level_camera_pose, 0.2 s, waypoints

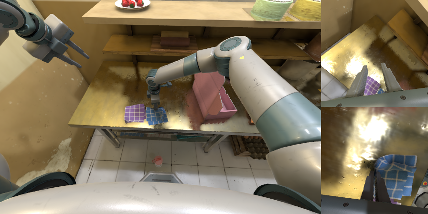R -32 657 461, 0 100 -1, 10 -1 -100, 5. L -333 292 450, 2 84 54, 64 -43 64, 40. Base. Head 3 54. Camera 671, 0 81 58, 100 0 0
R492664365500600499510499400005 L417573363502584554564457564040 B500500500 E500500

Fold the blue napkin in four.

R492665366500600499510499400007
